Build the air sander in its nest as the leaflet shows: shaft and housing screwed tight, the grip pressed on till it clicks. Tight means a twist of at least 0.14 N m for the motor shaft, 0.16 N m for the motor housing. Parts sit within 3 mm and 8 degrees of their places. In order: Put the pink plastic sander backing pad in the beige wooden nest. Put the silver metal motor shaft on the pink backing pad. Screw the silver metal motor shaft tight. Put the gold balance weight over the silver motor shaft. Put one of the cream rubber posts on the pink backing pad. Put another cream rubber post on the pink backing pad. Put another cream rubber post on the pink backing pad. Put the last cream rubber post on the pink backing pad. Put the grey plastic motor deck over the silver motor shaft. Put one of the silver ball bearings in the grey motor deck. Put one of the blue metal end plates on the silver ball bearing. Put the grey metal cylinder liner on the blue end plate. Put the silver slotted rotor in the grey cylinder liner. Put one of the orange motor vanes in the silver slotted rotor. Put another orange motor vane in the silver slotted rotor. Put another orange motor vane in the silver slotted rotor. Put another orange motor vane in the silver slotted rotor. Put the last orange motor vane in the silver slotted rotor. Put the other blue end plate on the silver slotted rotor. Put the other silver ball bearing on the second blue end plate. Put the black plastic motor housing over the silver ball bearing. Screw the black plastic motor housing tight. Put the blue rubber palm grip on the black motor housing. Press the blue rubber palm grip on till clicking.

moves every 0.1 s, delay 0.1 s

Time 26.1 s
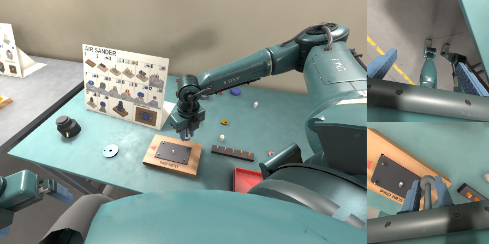C548 R506618332500600500578500562027e577538335 L425599265500600500586500551110e376532209 E470548

R476502480500460500500
R482505484500469501500
R487507489500478501500
R494505495500489500500
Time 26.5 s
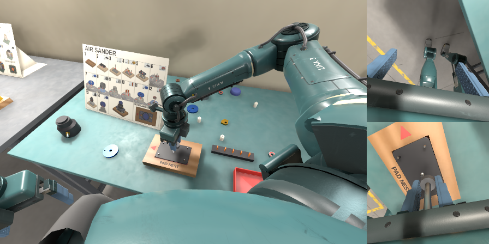C548 R496619324500600500533500594027e566538338 L425599265500600500586500551110e376532209 E470548

R498501498500496500500
hold
hold
R500503500
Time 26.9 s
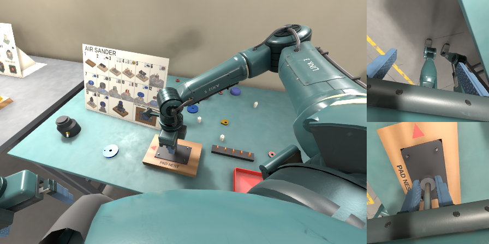C548 R495620322500600500523500597027e564539338 L425598265500600500586500551110e376532209 E470548

R500507500
R500509499
R500508500
hold
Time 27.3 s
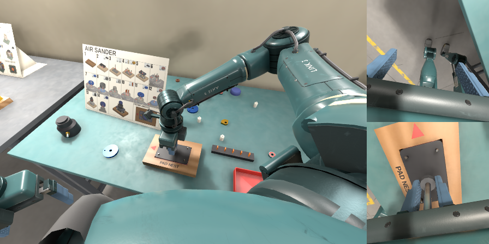C548 R495623322500600500523500597027e563540338 L425598265500600500586500551110e376532209 E470548

R500502500
hold
hold
R500492500
